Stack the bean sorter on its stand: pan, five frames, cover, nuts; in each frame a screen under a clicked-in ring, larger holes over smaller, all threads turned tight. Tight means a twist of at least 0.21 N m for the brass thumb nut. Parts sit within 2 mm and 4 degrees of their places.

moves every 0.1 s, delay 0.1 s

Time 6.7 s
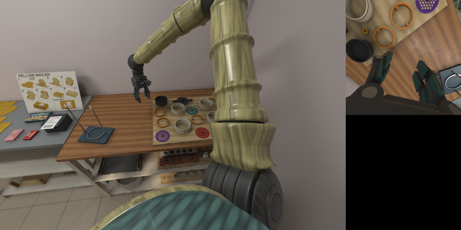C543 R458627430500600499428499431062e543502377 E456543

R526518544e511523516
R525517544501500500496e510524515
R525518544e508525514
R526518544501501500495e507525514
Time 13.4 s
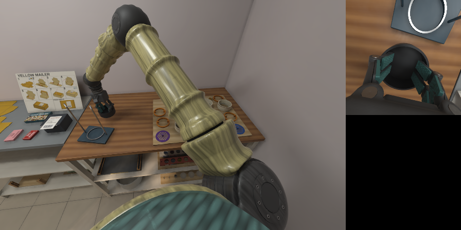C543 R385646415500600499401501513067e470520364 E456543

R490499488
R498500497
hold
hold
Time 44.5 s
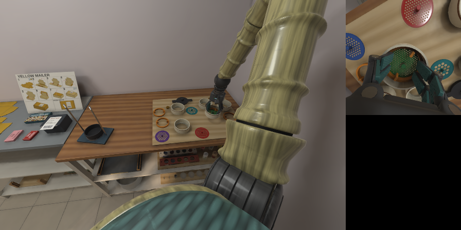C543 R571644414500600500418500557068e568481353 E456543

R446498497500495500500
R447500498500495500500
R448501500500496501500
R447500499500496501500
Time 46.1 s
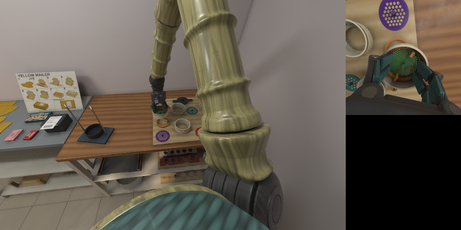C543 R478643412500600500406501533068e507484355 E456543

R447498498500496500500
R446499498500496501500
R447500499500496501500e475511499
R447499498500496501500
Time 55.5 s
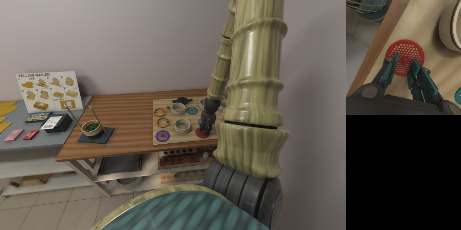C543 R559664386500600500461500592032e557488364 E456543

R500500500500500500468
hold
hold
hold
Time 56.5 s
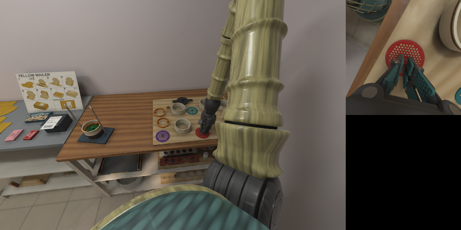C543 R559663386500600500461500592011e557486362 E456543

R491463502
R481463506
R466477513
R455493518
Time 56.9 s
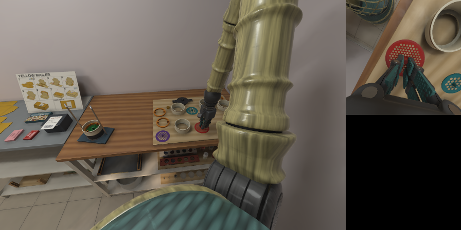C543 R553648389500600501461499592011e548476352 E456543

R451501520
R452501519e469506506
R461503514500499501500e478507507
R472506510e485508508
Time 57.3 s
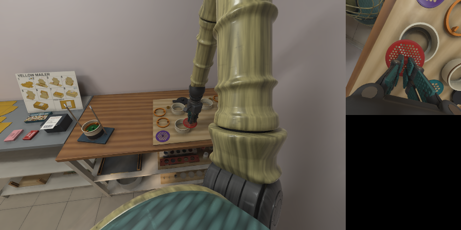C543 R533648397501600500460501592011e532478354 E456543

R485506506e494506506
Re500502503
hold
hold
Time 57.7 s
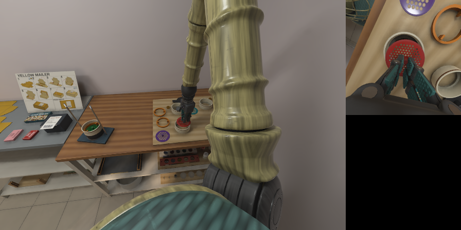C543 R527650399500600500460500592011e530480356 E456543

R496501494
R493503491
R495505494
R498506497
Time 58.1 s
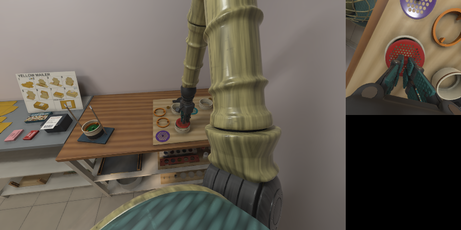C543 R526651397500600500460500592011e529480356 E456543

R500506499
R500507500
R500510500
R500514500
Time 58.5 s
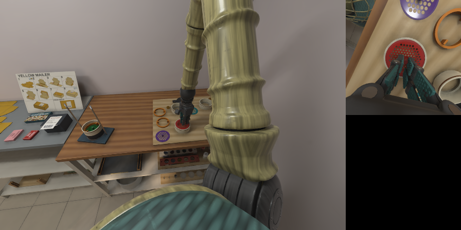C543 R525654396500600500460500592011e529483359 E456543

R500516500
R500516500
R500510499
hold
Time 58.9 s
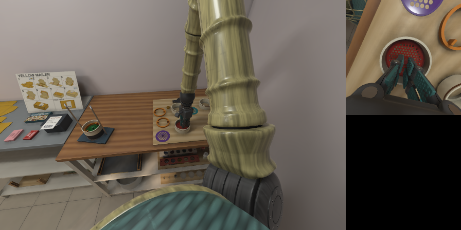C543 R526661396500600500460500592011e528487364 E456543

hold
hold
hold
R499500500500500500512
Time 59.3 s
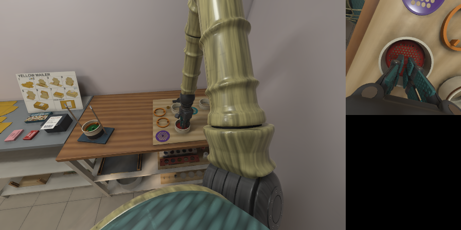C543 R526661396500600500460500592011e528487364 E456543

R499499500
R500499500
hold
R500499500
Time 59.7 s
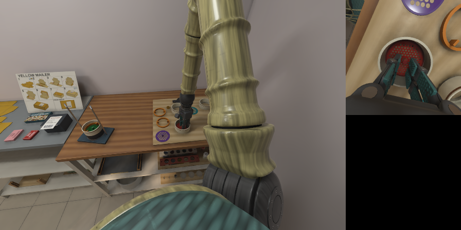C543 R526661396500600500460500592023e528487364 E456543

R500493500
R500486499
R500480498
R497478500500500500503
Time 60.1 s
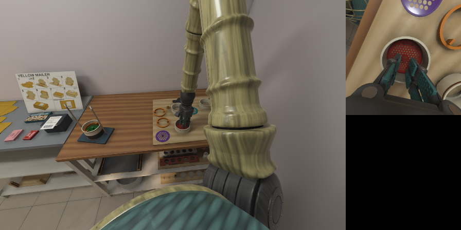C543 R526656396500600500460500592023e529483360 E456543

R487480503500500500503
R476484507
R466491510e476498493
R459498512500500499505e471504498
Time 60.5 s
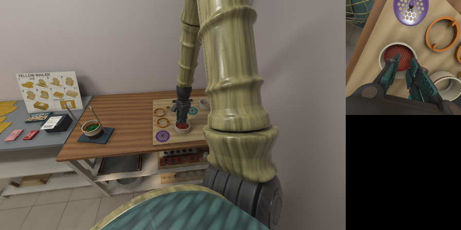C543 R516649399500600500460500592026e522480355 E456543

R456501512e469507500
R456501512e470508499
R457502512500501501500e471509500
R460504511500501501503e474511502
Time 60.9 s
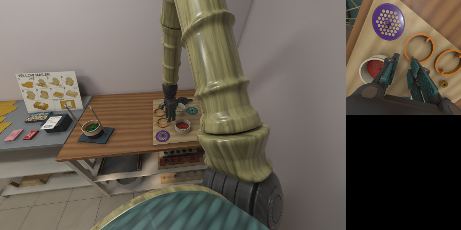C543 R497650405501600500461501592031e507483354 E456543

R470510508
R482515505
R493510503
hold
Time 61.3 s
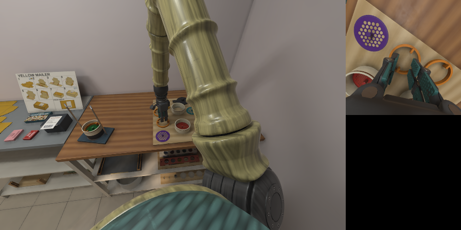C543 R488655407501600499461501592034e501488356 E456543

R500499499
hold
R500502500
R500511501
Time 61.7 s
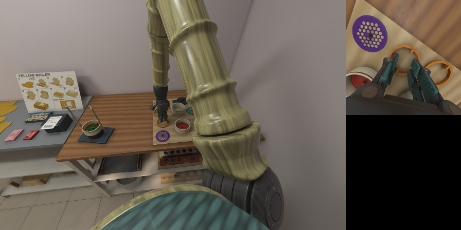C543 R488655408500600500461500592034e501489357 E456543

R500520501
R500522501
R500518500
R500510499
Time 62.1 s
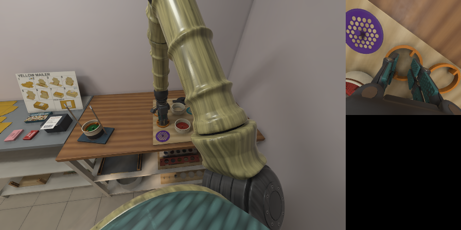C543 R488664408500600499461501592034e500495362 E456543

R500503499501500500523
hold
hold
hold
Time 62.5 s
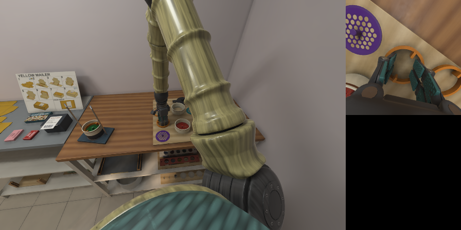C543 R488665408500600500461500592053e499495363 E456543

hold
hold
R500487499
R500473499
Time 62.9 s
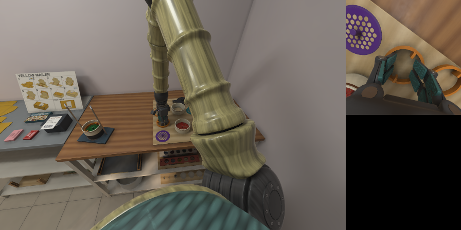C543 R488663408500600500461500592053e500494361 E456543

R504463498500498500500
R511462496500494500500
R520476494500489500500
R529492492499485500500
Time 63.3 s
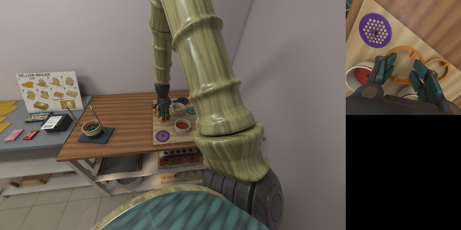C543 R493649407500600501452499588053e507483354 E456543

R533500492499483500500
R533501491500483500500
R533500490500483499500
R532499490500483499500e532495502
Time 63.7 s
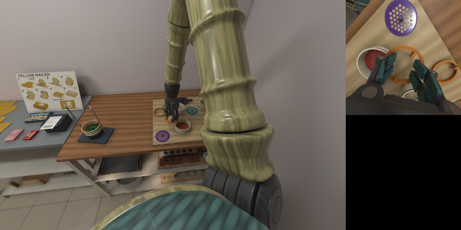C543 R507649402500600500431500573053e521481355 E456543

R532500490500484499500
R531501491500484500500
R525503493500487500500
R518506494500491499500
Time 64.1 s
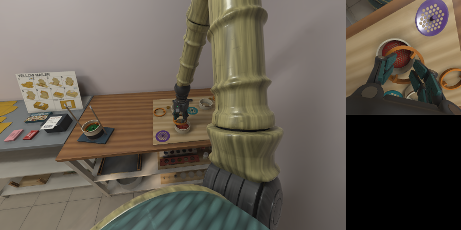C543 R520649399499600500416499555053e535480356 E456543

R509505497500495499500
R502501499
hold
hold
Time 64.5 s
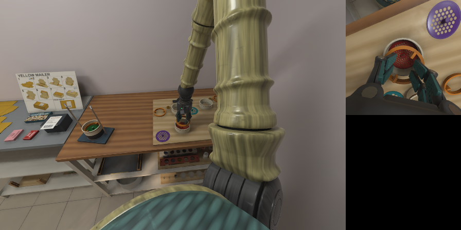C543 R523651398500600500414500551053e536480357 E456543

hold
hold
R498502495
R497504490
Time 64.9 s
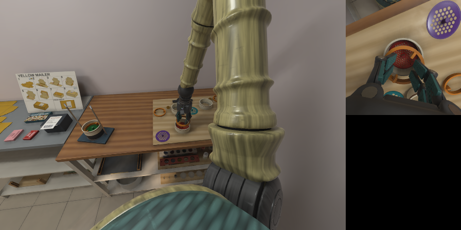C543 R523651397500600500414500551053e535480357 E456543

R497506492
R499506497
R500507499
R500507500
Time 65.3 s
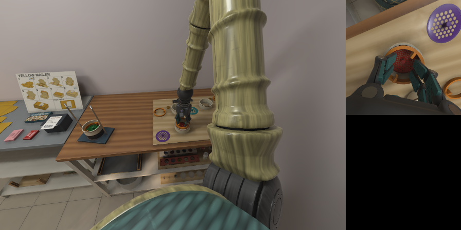C543 R522654395500600500414500551053e534482359 E456543

R500509500
R500512499
R500514499
R500514500
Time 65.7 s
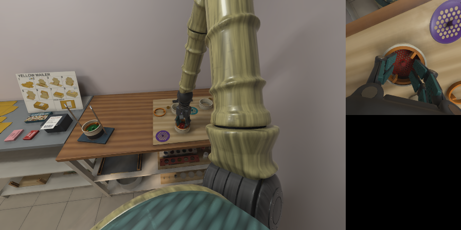C543 R522659395500600500414500551053e532486363 E456543

R500508500
hold
R499499499500500500490
R499500499500500500490
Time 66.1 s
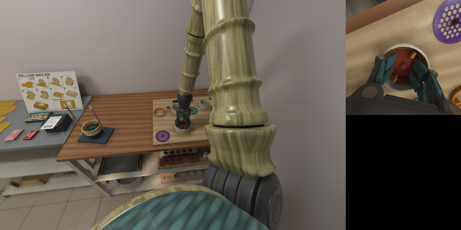C543 R522661395500600500414500551050e532487364 E456543

R500500500500500500490
R500500500500500500493
hold
hold
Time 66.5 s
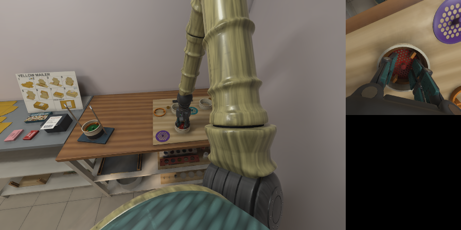C543 R522661395500600500414500551040e532487364 E456543

R500493500
R500488500
R500491499
R500497499500500500527
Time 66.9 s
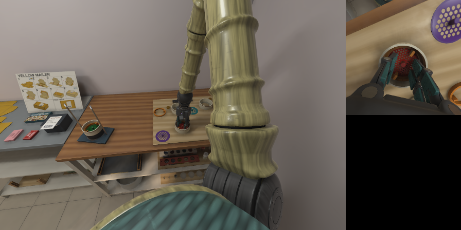C543 R522658395500600500414500551040e532485362 E456543

hold
hold
hold
hold
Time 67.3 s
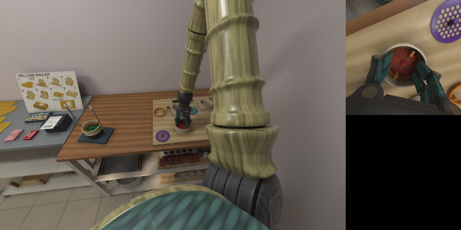C543 R522658395500600500414500551064e533485362 E456543

R499503499
R499507500
R500512500
R500516500
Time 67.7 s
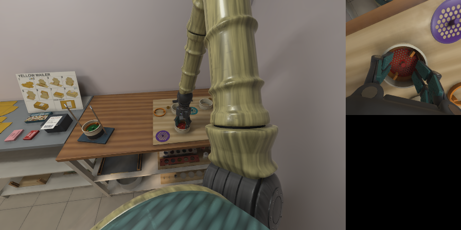C543 R522660396500600500414500551065e532486364 E456543

R500517499500500500500
hold
R500508499
R500500499
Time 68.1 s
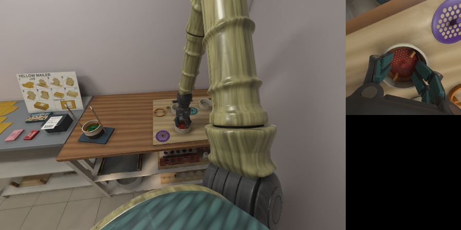C543 R522660396501600500414501551065e531486364 E456543

R500498499
R500497499501500500505
R500491499
R500487500
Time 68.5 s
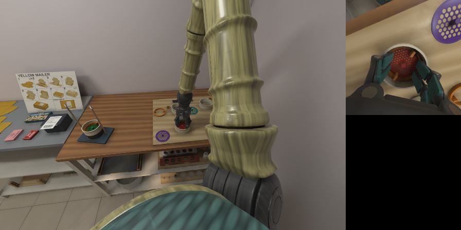C543 R522658395501600500414500551067e532485361 E456543

R500490500
hold
hold
hold
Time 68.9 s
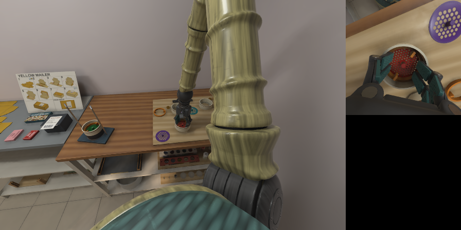C543 R522656395500600500414500551067e532483360 E456543

hold
hold
R499485499
R497472500
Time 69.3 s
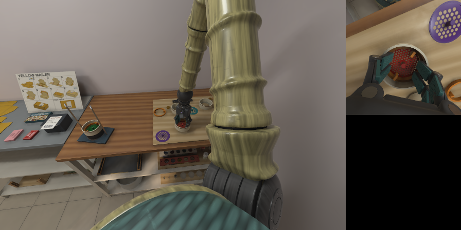C543 R522653395500600500414500551067e533481357 E456543

R483468501500498500500e504481478
R467473502500497500500e493486482
R455483506500496500500e478494489
R448492507499495500500e471501496
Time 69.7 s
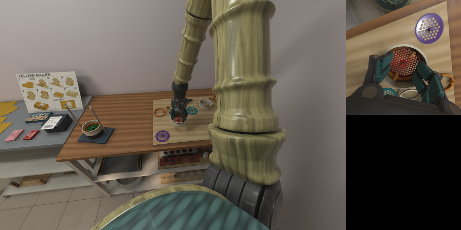C543 R510642397500600500412500547067e529475350 E456543

R446495507500494500500
R446495506500495501500
R446494506500495501500
R446495507500494501500
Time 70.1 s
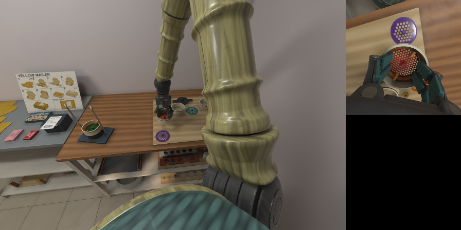C543 R486640400501600500408500540067e515477349 E456543

R447495507500495501500
R446495507500495501500
R446495506500494500500
R447495506500495500500e476510501
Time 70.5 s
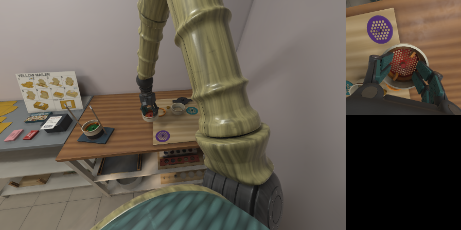C543 R463638403501600500405501532067e502481348 E456543

R447495507500495501500
R447495507500495501500
R447495507501495501500
R447495506501495501500
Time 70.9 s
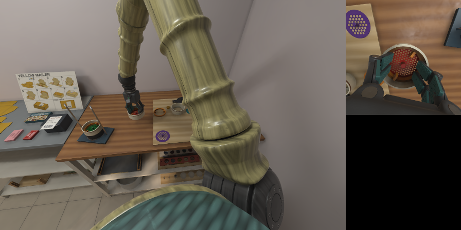C543 R439637406501600500403501525067e490486348 E456543

R446495506500494501500
R447495507500495501500
R448496508500496501500
R447496507501496500500
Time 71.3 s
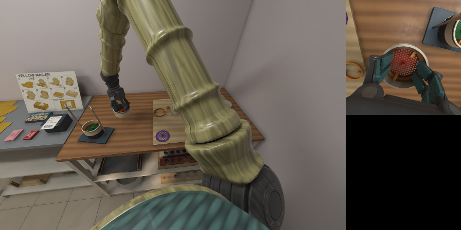C543 R416635410500600499402500517067e478494349 E456543

R448497507501496500500
R447497506e476524503
R448499504500499501500
R451500497
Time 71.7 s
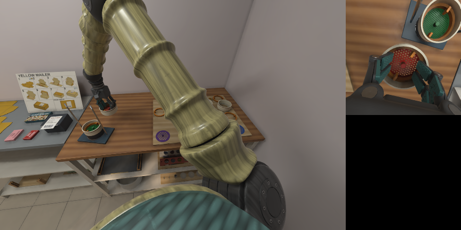C543 R392634412501600499401501514067e466505349 E456543

R462500480
R474500462
R486499454
R493500454
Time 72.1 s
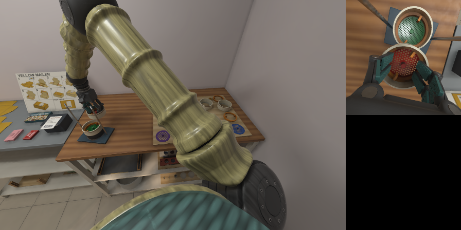C543 R380634399500600500401500513067e458505341 E456543

R496501462
R496501471
R498500484
hold
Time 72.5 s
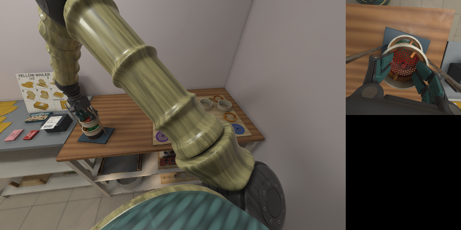C543 R378635386500600500401500513067e456501334 E456543

hold
hold
hold
hold
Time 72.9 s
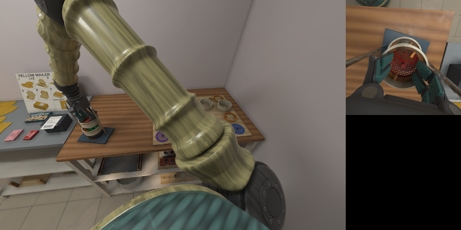C543 R378635386500600500401500514067e456501334 E456543

R500501493
R499504487
R499505489
R500506496
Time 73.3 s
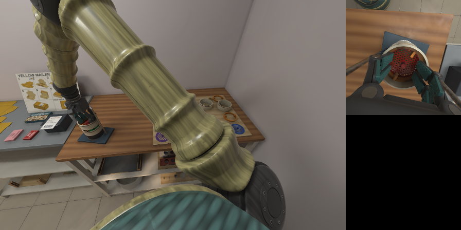C543 R378636383500600500401500514067e455501332 E456543

R500507500
R500506501
R500504500
R500502499
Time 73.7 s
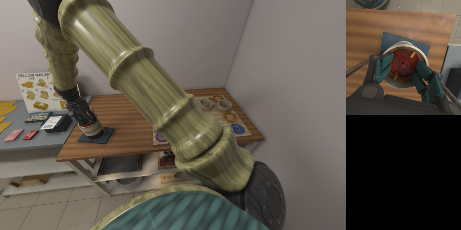C543 R378639383500600500401500514067e454502332 E456543

R500501500
R500501500500500500490
R500500500500500500490
R500499499500500500490
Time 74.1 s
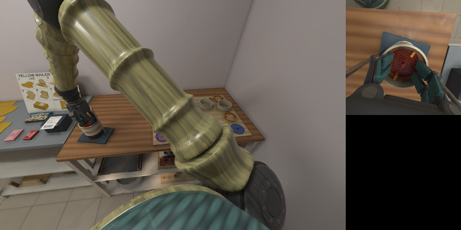C543 R378640383500600500401500514059e454503332 E456543

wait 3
R500500500
hold
hold
R500486500500500500495
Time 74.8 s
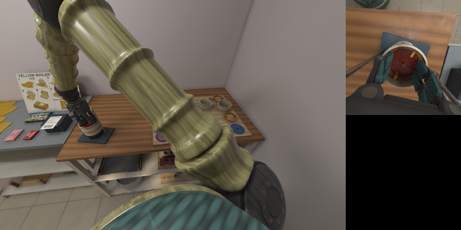C543 R378640383500600500401500514058e454503333 E456543

R501473504500500500494
R503474521
R506486539e512506523
R507496552
